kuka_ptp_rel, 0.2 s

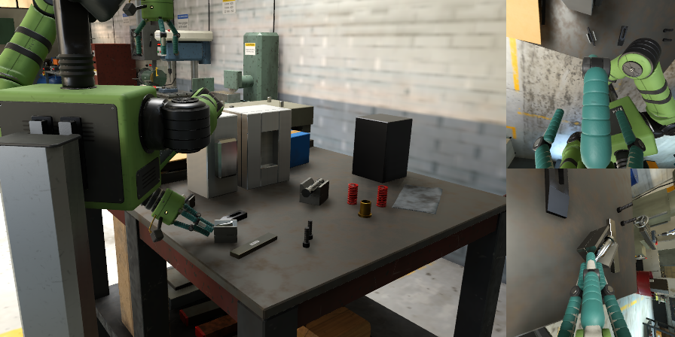R joints 92 -4 -136 126 -87 102 -60, 262 -204 1040, 16 -83 -53, 11 -52 85, 12. L joints 148 -8 -118 46 154 -109 50, 412 -42 1480, 0 0 -100, 0 -100 0, 102. Torso joints 894. Camera -786 -473 1515, 95 14 -28, 14 -99 1

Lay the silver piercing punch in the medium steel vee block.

R: PTP_REL {A1 -0.07, A2 -0.01, A3 -0.07, A4 -0.11, A5 -0.08, A6 -0.04, A7 -0.06}
R: GRIP(0.0)
L: PTP_REL {A1 -0.08, A2 -0.09, A3 -0.02, A4 -0.19, A5 -0.02, A6 -0.07, A7 -0.06}
